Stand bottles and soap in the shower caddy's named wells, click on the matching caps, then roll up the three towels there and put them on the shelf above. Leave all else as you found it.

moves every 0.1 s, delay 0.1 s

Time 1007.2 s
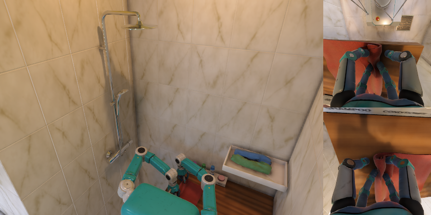C530 R549832537512599493527490404047t500469623i533500624m500529626r494500623e581777481 L527832498512599493405510472040t500531623i532500623m500478627r493500623e464771546

L498498500
Rm500498500 Lm500507498
Lm500508498
Rm500498500 L500499499
Rm500496499
Rm500498500 Lm500508497
Rm500498500 Lm500508497
Rm500498500
Rm500498500 Lm500508497
Rm500497500
hold
Rm500497500
Rm500496500
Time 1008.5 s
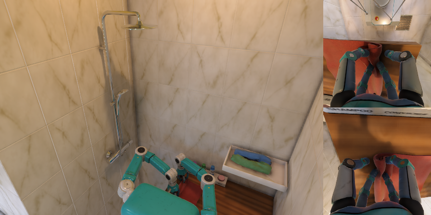C530 R548832537512599493527490404043t500469623i533500624m500525627r494500623e581777481 L526832498512599493404510472036t500531623i532500623m500481627r493500623e464771546

hold
Rm500496499
Rm500495499
hold
R499498500 L499499499
R497498501501500500500m500495499 L497499500
R495498502501500501500 L495499502500500501500
R493498504501500502500 L492499504
R492498506501500502500m500495499 L490498506501500502500
R493495505502500503500 L489497505502500503500
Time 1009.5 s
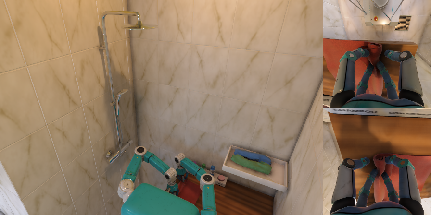C530 R546832539510599494527492404042t500469623i533500624m500524627r494500623e578777481 L524832499511599494404509472036t500531623i532500623m500481627r493500623e461771547

R496491502503500504500 L491495504502500503500
R502489499503500506500m500495499 L498491501502500504500
R505489497503500507500 L503488498503500506500
R508490495504500507500m500495499 L508489495504500507500
R510492494505500508500 L510492493505500508500
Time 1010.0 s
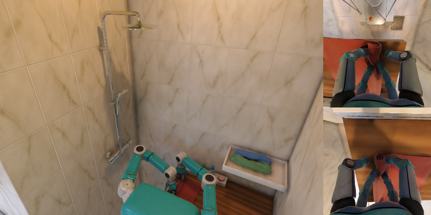C530 R546828540501600499528499404040t500469623i533500624m500523627r494500623e587776479 L522829501503600498404502472036t500531623i532500623m500482627r493500623e466766545

R511493493504500508500m500495499 L510493492505500508500
R512494493504500508500 L511494492504500508500
R511496493504500508500m500494498 L512495493504500508500
R511497493504500507500 L512497493504500508500
R512498494504500507500 L512498492504500508500e526493485
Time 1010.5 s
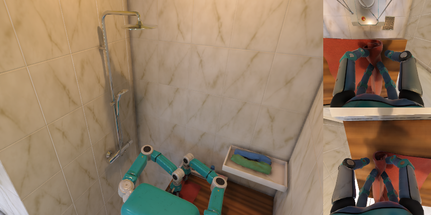C530 R552825536486599508527511404039t500469623i533500624m500521627r494500623e602779473 L528826497488599507405490472036t500531623i532500623m500482626r493500623e481763538

R512498494504500507500 L511499492504500507500
R511500493503500507500 L511500492504500506500
R511502493503500506500 L511502493504500506500
R511504493503500505500 L510504493503500506500
R511504494503500505500 L510505493503500505500
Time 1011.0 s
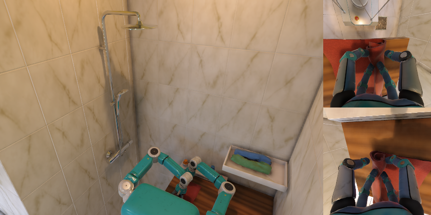C530 R558826533475596514525521405038t500469623i533500624m500521627r494500623e613784466 L534827494475596514406480471035t500531623i532500623m500482626r493500623e493762530

R510504494502500505500 L510505493503500505500
R509505494502500505500 L510505493503500505500
R509506495502500504500 L509507493502500504500
R508507496503500504500 L508508494502500503500
R506506496502500503500 L506506496502501503500
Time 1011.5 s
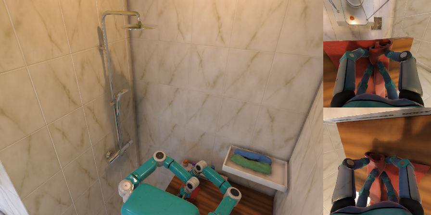C530 R563830530467593518523527406038t500469623i533500624m500521627r493500623e619789460 L539831491467593518409473470035t500531623i532500623m500482626r492500623e501764523

R504504497501500502500 L504504497
L502501498501500501500
L500500499
hold
hold
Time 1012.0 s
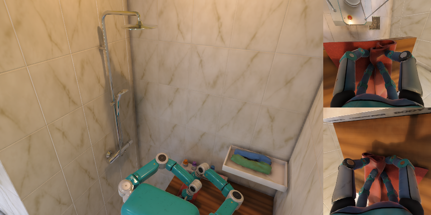C530 R564832529465591520522529407038t500469623i533500624m500521627r493500623e621791458 L541832490464591520409471469035t500531623i532500623m500482626r492500623e504765521

R502498499499500498500t500499500i500500499m500513495r472500499 L501498498498500497500t500501500i501500500m500483496r474500499
R504497498498500495500t500490500i508500499m500525494r456500496 L503497496497500495500t500510500i509500500m500471494r458500496
R503497497496500493500t500486500i512500499m500532493r450500493 L503497496496500493500t500514500i513500500m500465492r451500493
R503497497496500492500i511500500m500518499r474500498 L503497496496500492500t500511500m500481498r469500496
R503496497496500491500m500506501r495500501 L503495497496500492500m500494501r493500501
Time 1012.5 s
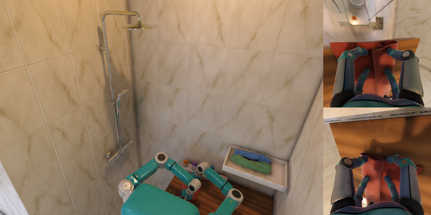C530 R566831529471595516524523406072t500458623i541500623m500544621r452500620e619787460 L542832489472595516407477471073t500542623i540500623m500455621r453500620e501765524

R503494497496500492500r506500503 L502494497496500492500m500502503r506500504
R502496498497500495500 L501495498497500495500
R500498499m500498501
Rr502500501
hold
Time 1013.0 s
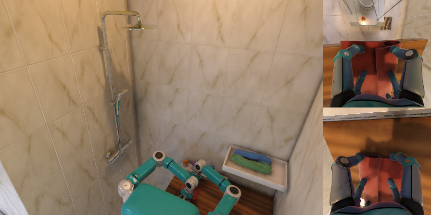C530 R567830528480597511526516405077t500455623i545500623m500546623r454500623e617784462 L544830488480597511405484472077t500545623i544500623m500455623r454500623e498765526

Rt500504500i496500500m500496500r504500500 Lt500496500i496500500m500504500r504500500
R499495500500500499500t500512500i488500500m500488500r512500500 L500496499500500499500t500488500i488500500m500512500r512500500
R500492499499500498500t500512500i488500500m500488500r512500500 L500492499499500497500t500488500i488500500m500512500r512500500
R500488499498500496500t500502500i497500500m500497500r503500500 L499487500498500496500t500499500i498500500m500502500r502500500
R499485499497500494500t500505499i491500498m500491498r509500498 L498484500497500495500t500494499i490500498m500510498r510500498
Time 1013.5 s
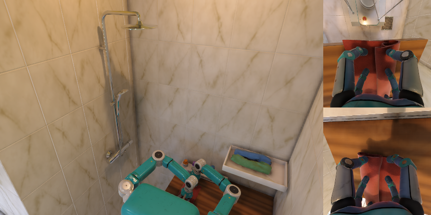C530 R567827528483598510526514405056t500465623i535500623m500535623r464500623e616782463 L544828488483598509405487472057t500534623i535500623m500464623r464500623e497764527

R497483500497500494500t500509497i486500496m500486496r514500496 L496483501496500493500t500488497i482500495m500518495r518500495
R494484501497500493500t500511497i485500496m500485496r515500496 L493485502496500493500t500497500i497500500m500503500r503500500
R490488503496500492500t500499501i501500501m500501501r498500501 L489488504496500493500t500498500i498500500m500502500r502500500
R486492504496500492500i508500503m500507503r493500503 L486492506496500493500t500505501i508500502m500493502r494500502
R484495505496500492500t500495502 L484495507496500492500
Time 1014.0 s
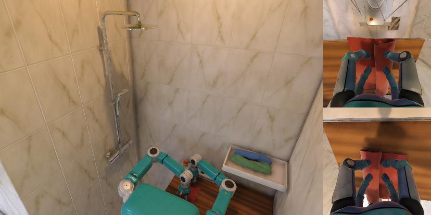C530 R564821529496600503527504404044t500470622i527500622m500528622r472500622e608775470 L540821490496600502404497473044t500529622i528500622m500472622r471500622e486762535

R484498506496500492500 L484498507496500492500t500502501i504500501
R485501506495500491500 L484501507495500491500
R486503506495500490500 L485503507495500491500
R488503505496500492500 L488503506496500493500
R492502503498500495500 L492502503498500496500
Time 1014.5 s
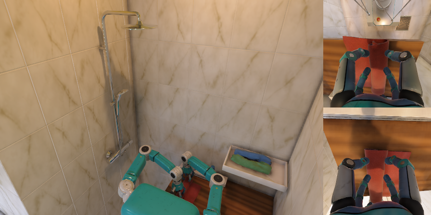C530 R556822533512599494527491404049t500468623i532500623m500531623r469500623e592772477 L532822494512599493404509472050t500531623i532500623m500468623r469500623e471766543

R497500501 L496500501499500498500
R499499500500500499500
hold
hold
R499501499 L499502499e498498501
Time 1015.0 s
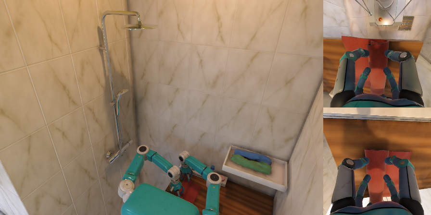C530 R556822533514599493527489404049t500468623i532500623m500531623r469500623e590772478 L531823494513599492405511472050t500531623i532500623m500468623r469500623e469767544

R497505500 L498505500
R495509501 L496508502
R495511502 L495511502
R495512503 L495512502
R495512502 L496513502
